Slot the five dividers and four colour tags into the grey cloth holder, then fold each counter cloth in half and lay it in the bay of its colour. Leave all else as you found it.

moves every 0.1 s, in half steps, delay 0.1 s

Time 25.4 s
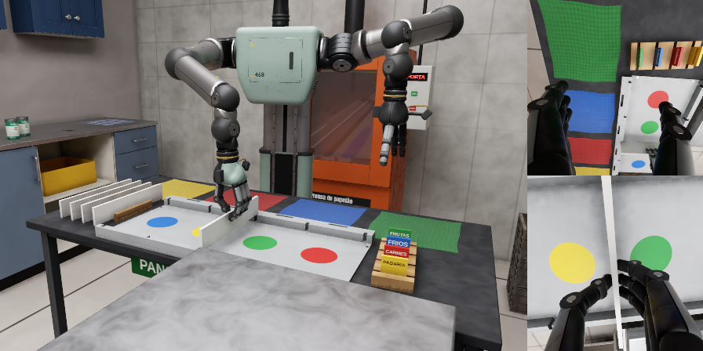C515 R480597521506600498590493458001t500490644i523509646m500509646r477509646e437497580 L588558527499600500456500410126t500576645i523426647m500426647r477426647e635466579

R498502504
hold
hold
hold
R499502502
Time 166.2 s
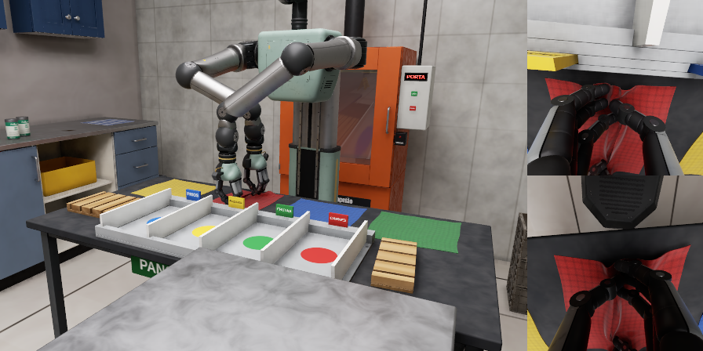C515 R491612630499600501590501457000t500505640i523508644m500518646r477506645e430507649 L471614589501600500410501543000t500500641i523483645m500482645r477503645e526492579

R501474503m500496499 L502474501i500502500m500504499
R501476503i500499500r500498499 L502474501t500496499
R502476501t500503498m500495498 L504476502
R503476499m500494498e497480496 L502476501
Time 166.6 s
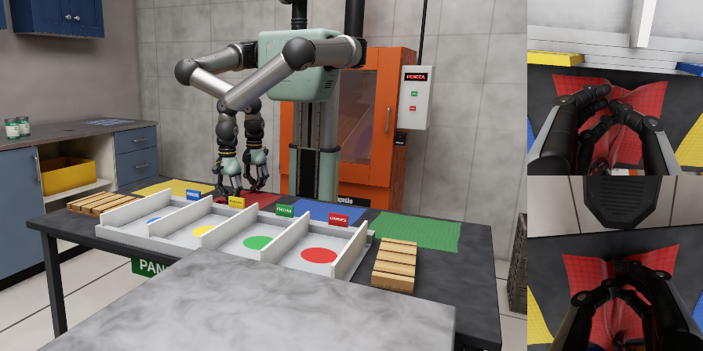C515 R491607631499600501590501457000t500506640i523508644m500519646r477503644e429504648 L471609589501600500410501543000t500499641i523485645m500482646r477506644e527489578

R502482501t500500498i500499500e497480496 L500482500t500496498i500501500m500505499
Rt500500499e498492499 L501492503
hold
Rt500498501i500502501m500497499r500502501 Lt500496498
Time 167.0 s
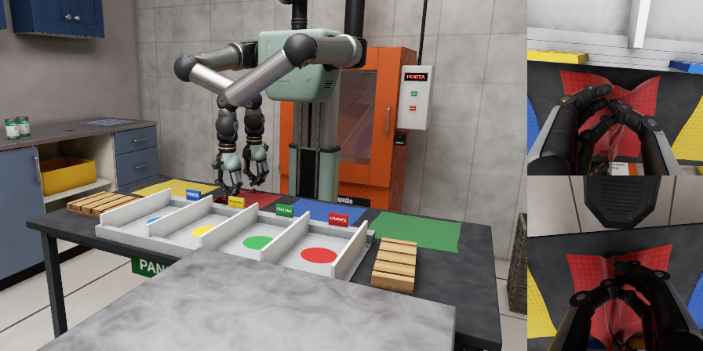C515 R491604630499600501590501457000t500505640i523507644m500518646r477502644e429500648 L471605589501600500410500543000t500499641i523486645m500482646r477506644e528486577

Rt500493503i500505502m500500501r500504502
Rt500489504i500507502m500502500r500508502
Rt500479505i500513502m500507501r500516503
Rt500471503i500518501m500511500r500521501
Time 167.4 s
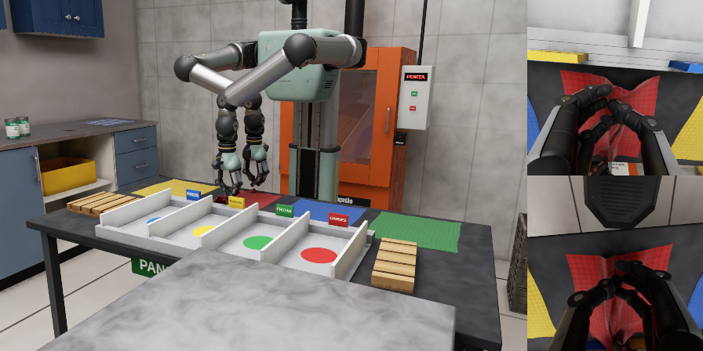C515 R491604630499600501590501457001t500500642i523511646m500518646r477506645e429501648 L471605589501600500410501543000t500498641i523486645m500482646r477506644e528486577

Rt500473501i500516500m500510500r500520500 L502498501i500501500
Rr500513500
Ri500505500m500503500
hold
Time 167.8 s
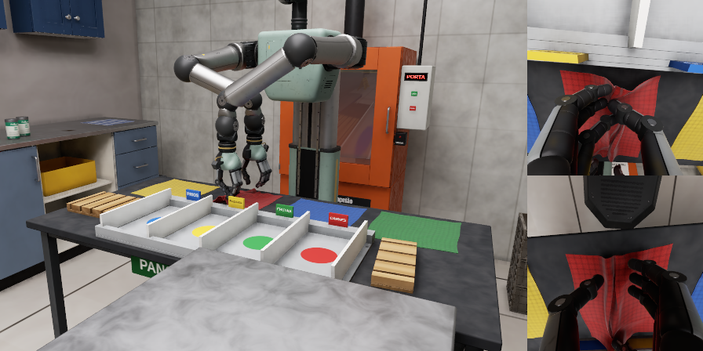C515 R491604630499600501590501457039t500472645i523528646m500529646r477528646e429501648 L471605589501600500410501543000t500498641i523487645m500482646r477506644e528486577

hold
hold
R502504501t500501500i500499500r500499500
R503510499t500504500i500496500m500496500r500496500
R504514497t500508500i500493500m500493500r500492500
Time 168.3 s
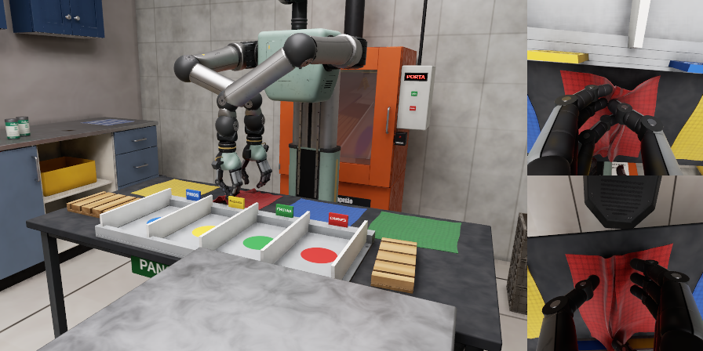C515 R491604630499600501590501457044t500468645i523530646m500530646r477530647e429501648 L471605589501600500410501543000t500498641i523487645m500482646r477506644e528486577

R504514495t500510500i500490500m500490500r500490500
R505514498498500499500t500507500i500495500m500494500r500495500
R504514500t500505500i500495500m500495500r500495500
R502512501t500501500i500499500m500500501r500499500
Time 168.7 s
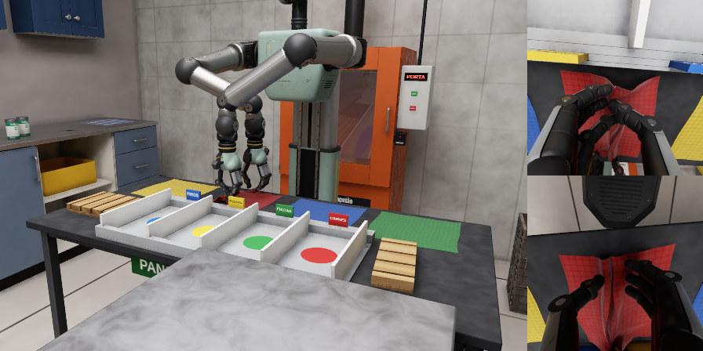C515 R492608629499600500590501457027t500476645i523521647m500522646r477521647e430503647 L471605589501600500410501543000t500498641i523487645m500482646r477506644e528486577

R503510499t500508498i500495499m500496499r500495499
R502510501t500501500i500499500m500499500r500498500
R502508501t500503499i500498499m500497499r500498499
R499508502t500509497i500495499m500494499r500495499
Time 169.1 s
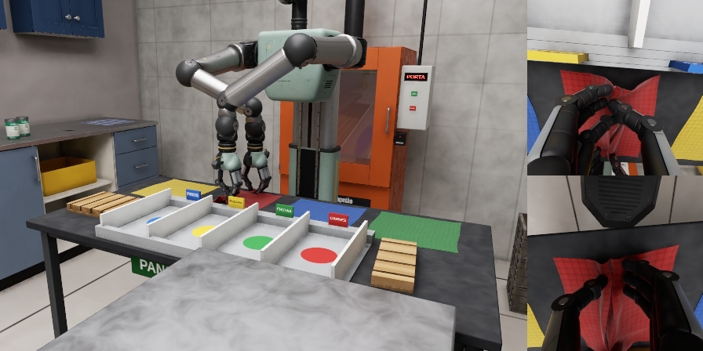C515 R492610629500600500590500457020t500481644i523518646m500519646r477517646e431505648 L471605589501600500410501543000t500498641i523487645m500482646r477506644e528486577

R501510503t500516493i500492497m500491497r500491497
R501510503t500514495i500493498
R501508503t500506498i500496499m500496499r500496499
Rt500498502i500500501m500500501r500500501
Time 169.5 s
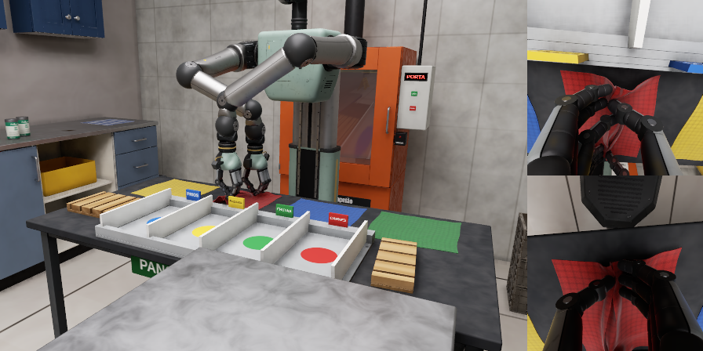C515 R492613629500600500590500457001t500493640i523512644m500511644r477510644e431507648 L471605589501600500410501543000t500498641i523487645m500482646r477506644e528486577

Rt500495503
Rt500495503i500502501m500501501r500502501
Rt500496502i500501501
Rt500496502i500501501m500501501r500502501
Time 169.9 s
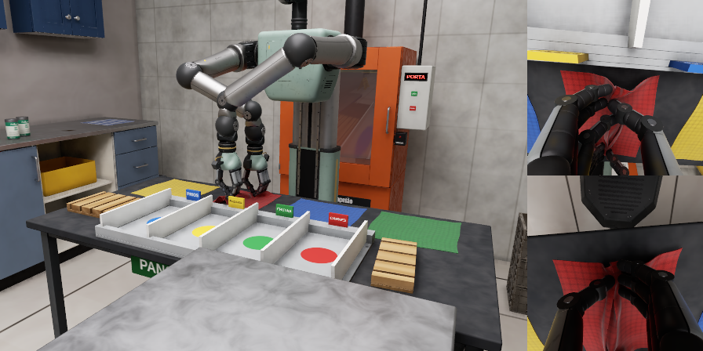C515 R492613629500600500590500457005t500489642i523512645m500512645r477511645e431507648 L471605589501600500410501543000t500498641i523487645m500482646r477506644e528486577

Ri500501501m500501501
Ri500501501
Rt500498501
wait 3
Rt500497501i500503501m500503501r500503501
Rt500489501i500511501m500511501r500511501
Rt500481501i500518501m500518501r500519501
R502500501t500481500i500518500m500518500r500518500
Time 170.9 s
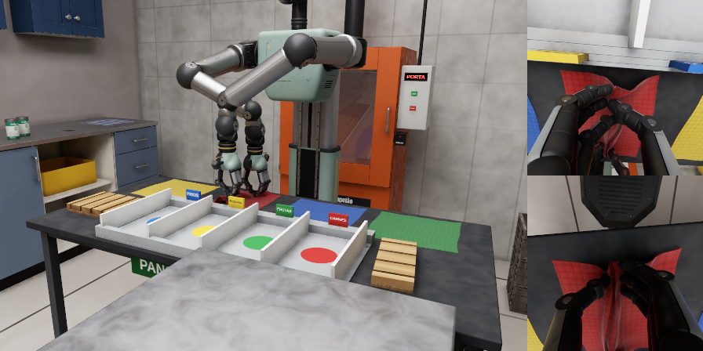C515 R492613629500600500590500457015t500483645i523516647m500516647r477516647e431507648 L471605589501600500410501543000t500498641i523487645m500482646r477506644e528486577

Rt500483499i500516499m500516499r500515499
Ri500512499m500512499r500511499
Rt500496500i500509499m500509499r500508499
Rt500500501i500506500m500501500r500501500
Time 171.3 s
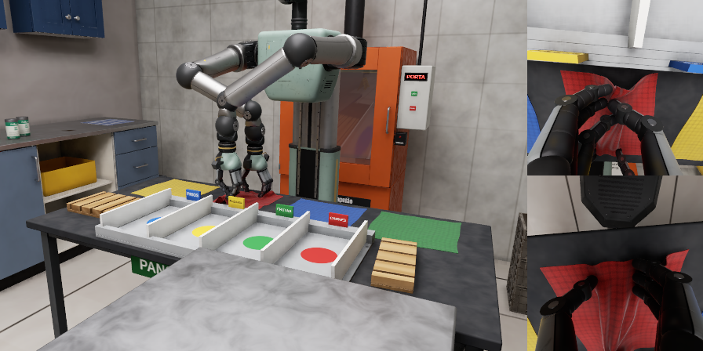C515 R492613629500600500590500457053t500464645i523534646m500535646r477535646e431507648 L471605589501600500410501543000t500498641i523487645m500482646r477506644e528486577

Rt500505500i500498500m500496500r500497500
Rt500514498i500490500m500491500r500491500
Rt500523494i500485499m500487499r500487499
Rt500521494i500486498m500488498r500488498
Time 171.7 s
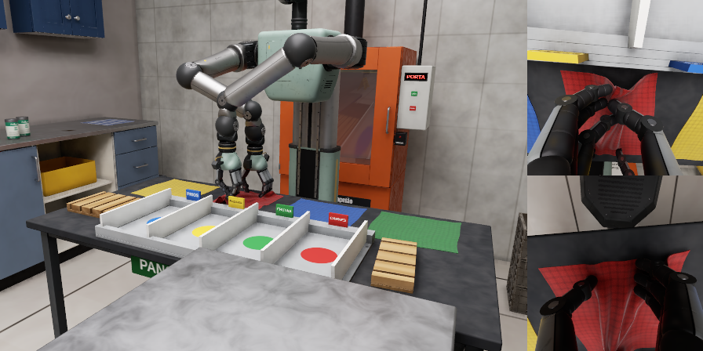C515 R492613629500600500590500457049t500467645i523535646m500534646r477534646e431507648 L471605589501600500410501543000t500498641i523487645m500482646r477506644e528486577

Rt500511497i500490499m500491499r500491499
Rt500502501m500495500r500495500
Rt500497503i500498501m500498501r500498501
Rt500496503
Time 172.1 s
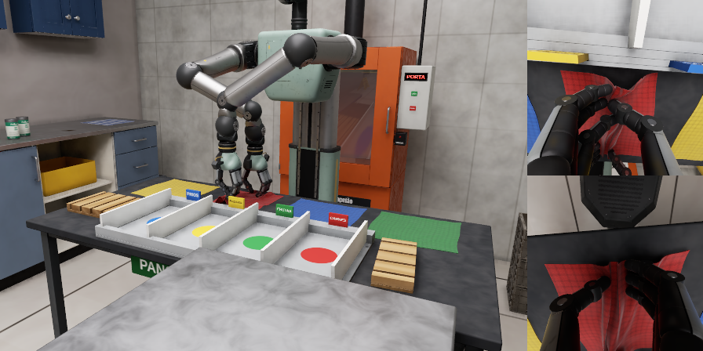C515 R492613629500600500590500457020t500484640i523521645m500522645r477522645e431507648 L471605589501600500410501543000t500498641i523487645m500482646r477506644e528486577

Rt500496502i500500501r500500501
Rt500497502
Rt500497502i500501501m500501501r500501501
Rt500490502i500508501m500508501r500508501
Rt500480501i500518501m500517501r500518501
Rt500477500i500521500m500521500r500521500
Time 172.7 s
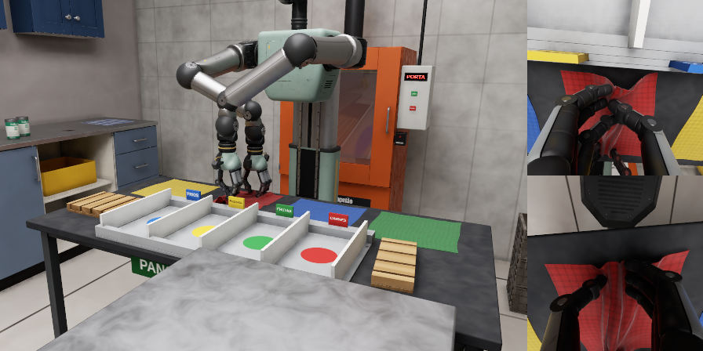C515 R492613629500600500590500457028t500478645i523522646m500523646r477523646e431507648 L471605589501600500410501543000t500498641i523487645m500482646r477506644e528486577

Rt500479500i500519500m500518500r500519500
Ri500515499m500513499r500515499
Rt500494499i500510499m500508499r500510499
Rt500497500i500507500m500502500
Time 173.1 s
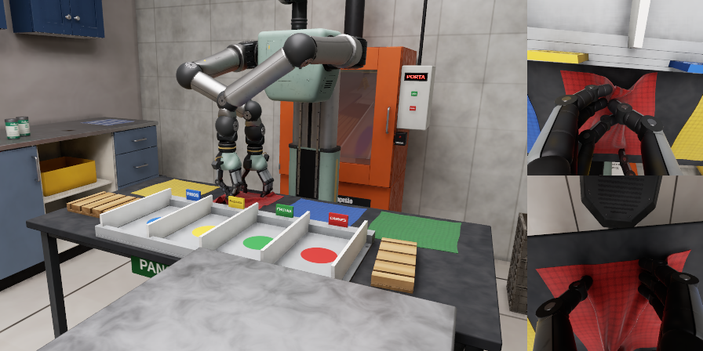C515 R492613629500600500590500457070t500456645i523544646m500544647r477544647e431507648 L471605589501600500410501543000t500498641i523487645m500482646r477506644e528486577

Ri500501500r500503500
Rt500505500i500495501m500496501r500496501
Rt500512499i500491500m500493500r500492500
Rt500518498i500488500m500490500r500488500
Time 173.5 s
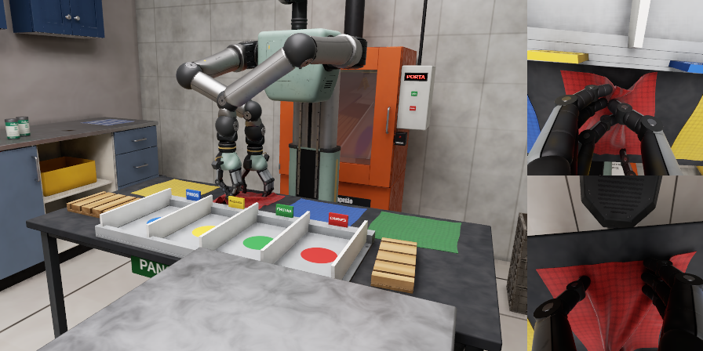C515 R492613629500600500590500457072t500455645i523547646m500546647r477547646e431507648 L471605589501600500410501543000t500498641i523487645m500482646r477506644e528486577

Rt500517498i500489500m500490500r500489500
Rt500510499i500492500m500492500r500492500
Ri500493500m500493500r500493500
Ri500494500m500494500r500495500
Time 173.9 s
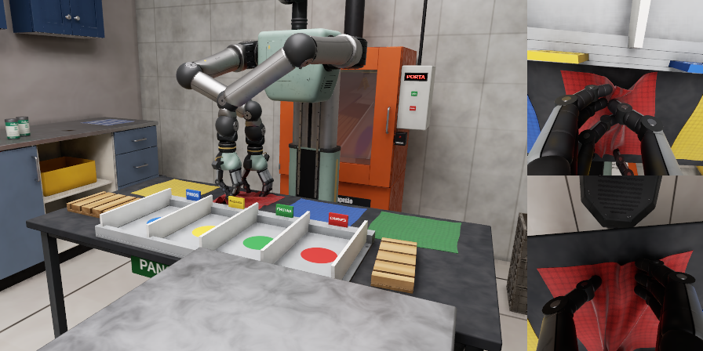C515 R492613629500600500590500457046t500472643i523536646m500536647r477535646e431507648 L471605589501600500410501543000t500498641i523487645m500482646r477506644e528486577

Rt500501501i500495500m500495500r500496500
Rt500500501
Ri500497500r500498500
Rm500497500
Ri500497500
R500494500t500504500i500496500m500496500r500497500
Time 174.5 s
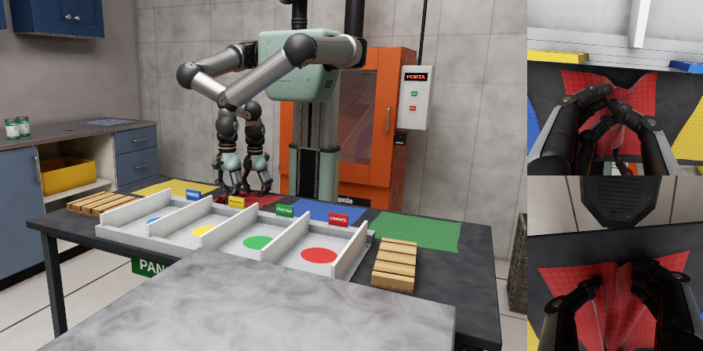C515 R492613629500600500590500457041t500472644i523531647m500531647r477530646e431507648 L471605589501600500410501543000t500498641i523487645m500482646r477506644e528486577

R502490501t500503500
R504490502t500497501i500499500m500499500r500499500
R504494502t500495501
R504498500
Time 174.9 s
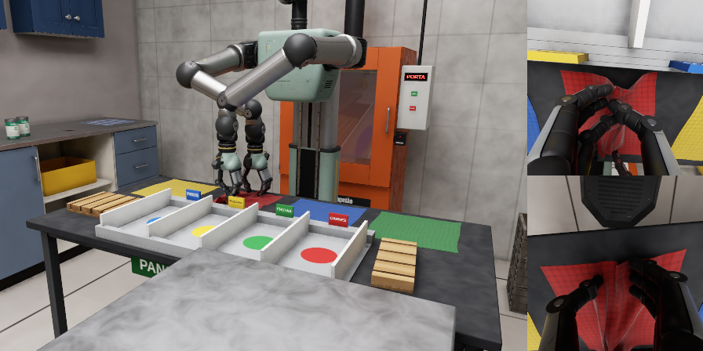C515 R492612629500600500590500457038t500472645i523528647m500528647r477528646e431506648 L471605589501600500410501543000t500498641i523487645m500482646r477506644e528486577

hold
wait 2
Rt500502500i500498500m500498500r500499500
Rt500506500i500495500m500494500r500495500
Rt500509500i500492500m500491500r500492500
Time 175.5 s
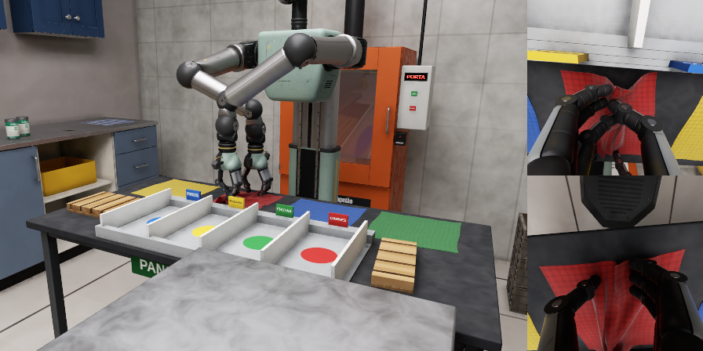C515 R492612629500600500590500457039t500471645i523528647m500528647r477528646e431506648 L471605589501600500410501543000t500498641i523487645m500482646r477506644e528486577

Rt500511500i500490500m500489500r500490500
Rt500512500i500489500m500489500r500489500
Rt500503500i500499500m500499500r500499500
Rt500510496i500495498m500495498r500496498
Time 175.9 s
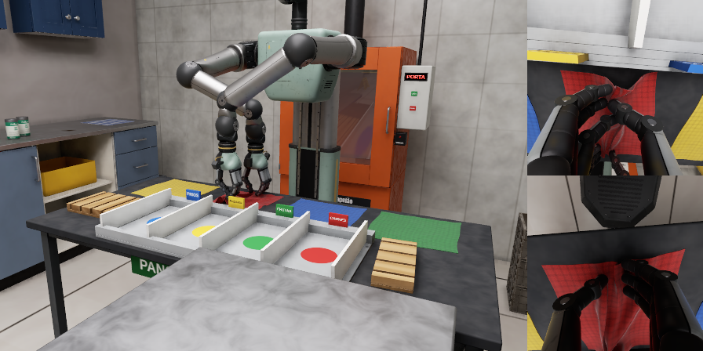C515 R492612629500600500590500457016t500482645i523517647m500516647r477517646e431506648 L471605589501600500410501543000t500498641i523487645m500482646r477506644e528486577

Rt500502500i500498500m500498500r500499500
Rt500504500i500496500m500495500r500497500
Ri500497501r500498501
Ri500496500r500496501
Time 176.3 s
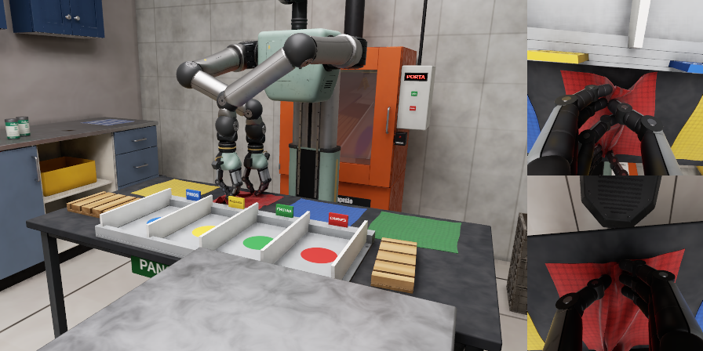C515 R492612629500600500590500457009t500486644i523514646m500513647r477515646e431506648 L471605589501600500410501543000t500498641i523487645m500482646r477506644e528486577

Ri500499500r500499500
Rt500512495i500494498m500493498r500494498
Rt500521489i500489495m500488495r500489495
Rt500518491i500490496r500491496
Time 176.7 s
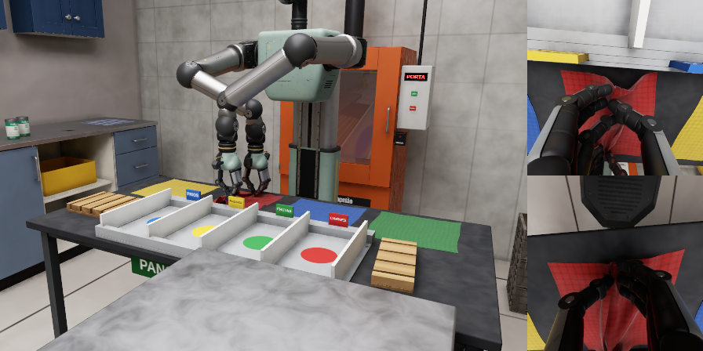C515 R492612629500600500590500457000t500492642i523509646m500508646r477511645e431506648 L471605589501600500410501543000t500498641i523487645m500482646r477506644e528486577

Rt500509496i500495499m500493498r500496499
Rt500503499i500501501m500494498r500502501
Rt500500501i500504502m500495499r500504502
Rt500498501i500504502r500504502
Rt500497502i500504502m500496499r500504502
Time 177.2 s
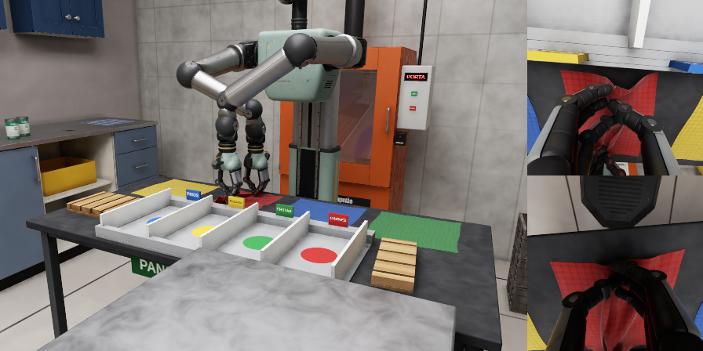C515 R492612629500600500590500457000t500496641i523504644m500510646r477506644e431506648 L471605589501600500410501543000t500498641i523487645m500482646r477506644e528486577

Rm500497499
Rt500498502i500502501
Rt500498501m500498500
Rt500498501i500502501m500499500r500501501
R502490501t500493501i500507501m500505500r500506501
R502484501t500482501i500516501m500514500r500515501
